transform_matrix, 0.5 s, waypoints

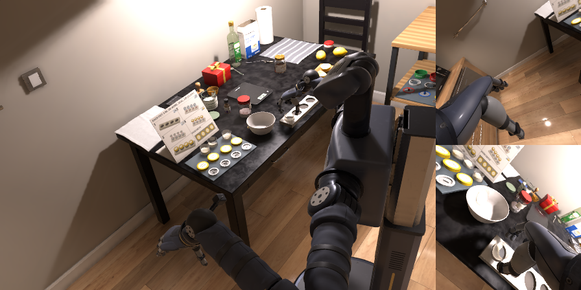R 397 -615 818, 1 0 -100, 99 -16 1, 60, tips 15 9 125, 24 84 125, 6 84 126, -10 40 66, -22 40 59. L 431 399 1029, 0 0 -100, -99 17 0, 96, tips 15 12 123, 21 -106 124, 4 -106 125, -13 -107 122, -28 -104 102. Base. Camera -2 895 1875, 38 -69 -61, -92 -37 -15
right matrix: 0.156 0.988 0.006 0.397 0.988 -0.156 0.002 -0.615 0.003 0.005 -1.000 0.818; gripper: 0.060; thumb: 0.015 0.009 0.125; index: 0.024 0.084 0.125; middle: 0.006 0.084 0.126; ring: -0.010 0.040 0.066; little: -0.022 0.040 0.059
left matrix: -0.170 -0.985 0.001 0.431 -0.985 0.170 0.000 0.399 0.000 -0.001 -1.000 1.029; gripper: 0.096; thumb: 0.015 0.012 0.123; index: 0.021 -0.106 0.124; middle: 0.004 -0.106 0.125; ring: -0.013 -0.107 0.122; little: -0.028 -0.104 0.102
base: 0.000 0.000 0.000

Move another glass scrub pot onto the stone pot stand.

right matrix: 0.155 0.988 0.005 0.397 0.988 -0.155 0.003 -0.615 0.003 0.004 -1.000 0.836; index: 0.024 0.085 0.125; middle: 0.006 0.085 0.126; ring: -0.010 0.040 0.065; little: -0.021 0.039 0.060
left matrix: -0.170 -0.985 0.001 0.430 -0.985 0.170 -0.001 0.400 0.001 -0.001 -1.000 1.029
base: 0.000 0.000 -0.001
